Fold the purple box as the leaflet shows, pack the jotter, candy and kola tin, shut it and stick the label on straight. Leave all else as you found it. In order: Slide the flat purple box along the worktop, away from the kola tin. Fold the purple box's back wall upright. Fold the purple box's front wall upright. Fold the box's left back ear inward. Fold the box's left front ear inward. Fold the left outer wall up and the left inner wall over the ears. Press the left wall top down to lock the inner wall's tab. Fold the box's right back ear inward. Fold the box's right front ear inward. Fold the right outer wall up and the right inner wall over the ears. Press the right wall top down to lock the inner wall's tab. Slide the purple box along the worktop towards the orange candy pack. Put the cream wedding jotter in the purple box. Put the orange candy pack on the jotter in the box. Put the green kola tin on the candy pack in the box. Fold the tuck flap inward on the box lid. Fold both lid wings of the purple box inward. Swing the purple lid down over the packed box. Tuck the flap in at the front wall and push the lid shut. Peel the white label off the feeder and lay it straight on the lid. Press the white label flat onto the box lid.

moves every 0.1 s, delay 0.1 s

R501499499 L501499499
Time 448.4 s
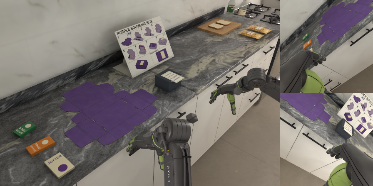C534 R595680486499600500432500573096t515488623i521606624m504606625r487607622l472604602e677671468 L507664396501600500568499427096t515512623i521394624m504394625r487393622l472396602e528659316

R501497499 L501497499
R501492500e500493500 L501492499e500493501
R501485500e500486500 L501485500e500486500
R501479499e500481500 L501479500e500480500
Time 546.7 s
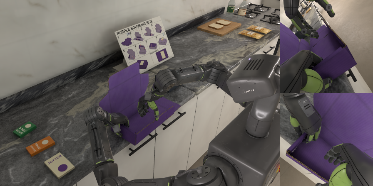C534 R508683472513599490424516563061t515509624i521585626m504584625r487585621l472586610e583646505 L479704465509599510434514426005t515460623i521440625m504440624r487439621l472439609e479688380

R473497473504503505500e471491478 L493498508
R472501473 L493498508
R474504475 L493498506
R484504485500500501500 L496499504
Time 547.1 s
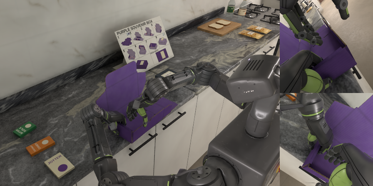C534 R496682461506600495426508567060t515509624i521584625m504585625r487585621l472587610e570643495 L476704468509599510434514426005t515460623i521440625m504440624r487439621l472439609e479685384

R496501495 Lt500492498r500501500l501502500
R502499500
hold
R502500500 Lr500501500
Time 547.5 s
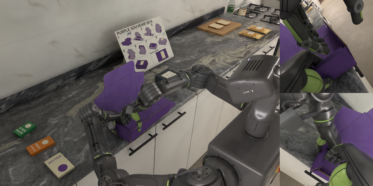C534 R491683457505600495426507567060t515509624i521584625m504585625r487585621l472587610e566643491 L474704470509599510434514426005t515461624i521440625m504440624r487439621l472440609e479684385

R503503501500499500500 Lt499491497m500503499
R504507501 Lr500502500
R504508502500499500500
R503507501500498500500
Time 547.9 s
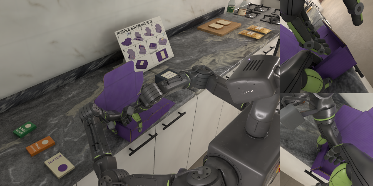C534 R492685457505600495425507566060t515509624i521584625m504585625r487585621l472587610e567644492 L474704469509599510434514426005t515460624i521440625m504440624r487440622l472440609e479684385

R502505501
R502504500
R502506500i500501500
R502508500
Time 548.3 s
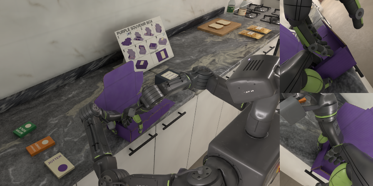C534 R492687458505600496424506565060t515509624i521584625m504585625r487585621l472587610e567646493 L474704469509599510434513426005t515461624i521440625m504440624r487440622l472440609e479685385

R502509500
R503510500
R503511500
R503512500i501502501
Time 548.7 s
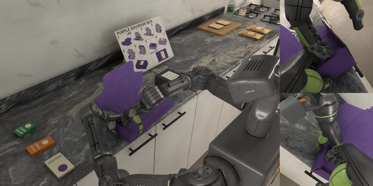C534 R492687458503600496424505565059t515509624i520583625m504585625r487585621l472587610e568646493 L475704469509599510434513426005t515461624i521440625m504440624r487440622l472440609e479684385

hold
Ri501503501
hold
Ri501504501 Lt501490497i500507498r500502499
Lt501492498i500505499l500501500
R503512499i502504501 Lt500497499i500502499m500501499r500501500
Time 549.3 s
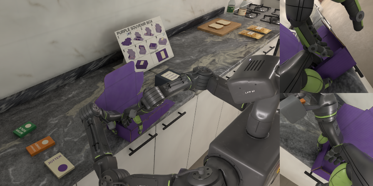C534 R492687458502600497424503565059t515509624i520583625m504585625r487585621l472587610e568646493 L475704469509599510434513426005t515461624i522441625m504440624r487441622l472440609e479684386

Ri502505501 Lt500501500i500499500m500499500r500498500l500499500
R503513500 Lt500503500i500496500m500496501r500496500l500497500
R503514500 Lt500504499i500494500m500494500r500494500l500494500
R502514500498500496500i502505501 Lt500513500i500490500m500491501r500491500l500492500
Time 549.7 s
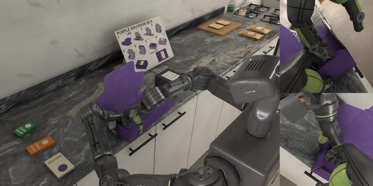C534 R492687458502600497424503565059t515509624i521583625m504585625r487585621l472587610e568647493 L475703469509599510434514426011t514464624i522438625m504438624r487438622l472439609e479684386

Li500494500m500494501l500491500
Ri501506501 Lt500508500
Rm500500501
Li499500500
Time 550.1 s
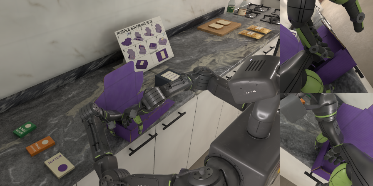C534 R492687458501600497424503565059t515509624i521583626m504584625r487585621l472587610e568647493 L475703469509599510434514426029t514475624i522431625m504431625r487430622l472429609e479684386

Ri501507500
R503515500
Ri501508500m500500499
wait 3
Ri501507501
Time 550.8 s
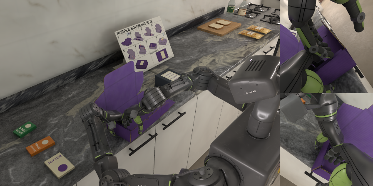C534 R492687458501600497424502565060t515509624i521584625m504584625r487585621l472587610e568647493 L475703469509599510434514426029t514475624i521431625m504431625r487430622l472429609e479684386

L499500501
L498501501
L498501501
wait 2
R505504502t500497500i501511500m500503500r500504500l500503499 Lt501504500i500497500m500497500r500497500l501497500
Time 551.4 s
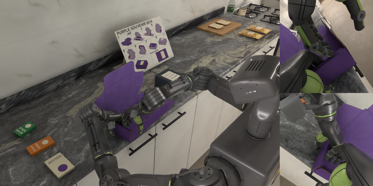C534 R492687458501600497424502565060t515509624i521584626m504584625r487585621l472587610e568647493 L474704469509599510434514426029t514475624i521431625m504431625r487430622l472429609e479684386

R508494504t500485500i502525497m500515500r500513500l500510496
R510485510498499496500t501480499i501530493m500519500r500521500l501513495
R514477515499496499500i500516496m500517500l500512495 L502495500m500499500l500499500
R521477524500491501500t500491499i499500501e529491522 L504479499
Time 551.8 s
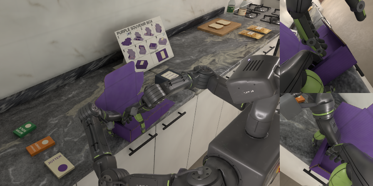C534 R494685460505600496424506565091t515496624i523607623m504597625r487598622l472596606e570645495 L473704470509599510434514426035t515479624i521428625m504428625r487428622l473426609e479684386

R526481534500488501500i498492504l499504498e540495528 L504463499500499500500
R529485543500485502500i499494503e549501530 L506462500499494500500
R531490547500484502500 L509470502497488500500
R533493547500483502500 L512480503495481500500
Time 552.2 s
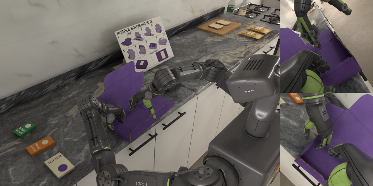C534 R504677473503600497414504551096t515487623i521606624m504606625r487606621l472604603e586643506 L475692470509599510437513424036t515479624i521428625m504428625r487427622l473426609e478679387

R534496546500483503500 L515487503494476499500
R535498545500483503500 L516492502494473499500
R536499545500483502500 L517493502494472499500
R537501544501483502500 L517495503493471499500
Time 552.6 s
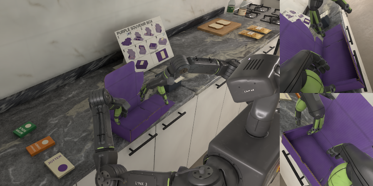C534 R518675494500600498404500528096t515488623i521606624m504606625r487606621l472604602e610649514 L480686471507600504465506407036t515479624i521428625m504428625r487427622l473426609e477679385

R537504543501483503500e549508501 L517497503493471500500
R539508540500483503500 L518500503493472500500
R541512537500483503500 L518501502493472499500
R542516535501483503500 L517501502494472499500
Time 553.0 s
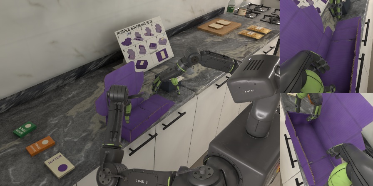C534 R534677512497600498400497503096t515488623i521606624m504606625r487606621l472604602e632653514 L487686472507600497506496400036t515479624i521428625m504428625r487427622l473426609e478679388

R542518534501483502500 L517501502494472499500
R542518533501483502500 L517502501493472499500e505487517
R539517530501484502500 L517501501493472500500e501475516
R524510518501490502500 L516501501493472500500e500470515
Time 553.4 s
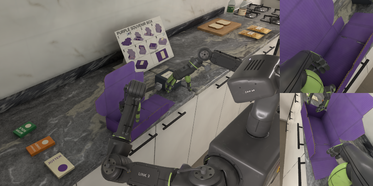C534 R552685528493600497403493478096t515488623i521606624m504606625r487606621l472604602e646657511 L495686473511599490546486412036t515479624i521428625m504428625r487427622l473426609e480676395

R508503505 L515502501494473499500e502470516
R500499499 L509500500497483499500e503480512
L503499499499494500500
hold
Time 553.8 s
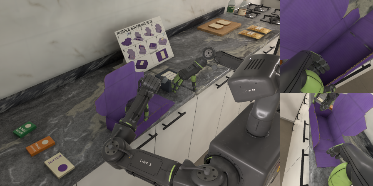C534 R559688533492600497405491470096t515487623i521606624m504606625r487606621l472604602e649658510 L501687474515598487573480435036t515479624i521428625m504428625r487427622l473426609e481665401

hold
hold
hold
R500499498 L501499498
R499499497 L501498497
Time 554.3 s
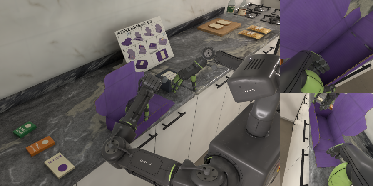C534 R558688533492600497405492470096t515487623i521606624m504606625r487606621l472604602e649658510 L501687474515598486574480435036t515479624i521428625m504428625r487427622l473426609e481665401

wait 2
L500499498
hold
Rt503502501i500502499
Rt527518503i501509496m500506499r500502500
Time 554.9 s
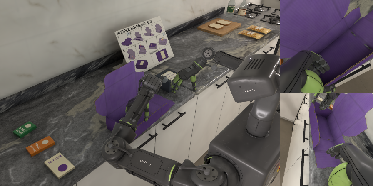C534 R558688532492600498405492470096t515487623i521606624m504606625r487606621l472604602e649658510 L502687474515598486574480435036t515479624i521428625m504428625r487427622l473426609e481665401

Rt554548493i503524487m500520496r499511496l498503498
Rt556576473i504530480m500530491r498519492l495508495
Rt525588455i504526479m500536481r497525486l491514488
Rt491571459i503515485m500523485r496526482l491516485
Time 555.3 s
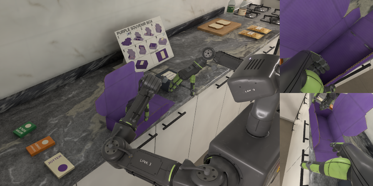C534 R558688532492600498405492470071t576546609i524632609m504632619r486621616l469608600e649658510 L501687474515598486574480435036t515479624i521428625m504428625r487427622l473426609e481665401

Rt479541475i502508492l494510490
Rt482518490i501505494m500507493r498509491
Rr499504496l498503496
Rt495502499i500502497r500502497 L500503498t500496500i500505500m500505500r500505500l500504500
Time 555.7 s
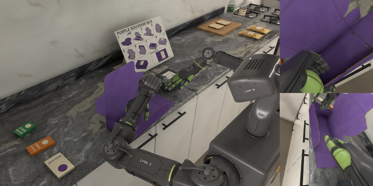C534 R558688532492600497405492470029t559602575i527642598m504651604r482643600l462619591e649658510 L501687474515598486574480435036t515479624i521428625m504428625r487427622l473426609e481665401

Rt498501500i500501499l499503496 L501513498e497499496
L501521498t500496500i500505500m500505500r500505500l500505500e495499493
Rr500499500 L500524498501500501500t500497500i500505500m500505500r500505500l500505500e495500492
Rr500499500l499504495 L500524498t500497500i500505500m500505500r500505500l500505500e496501493
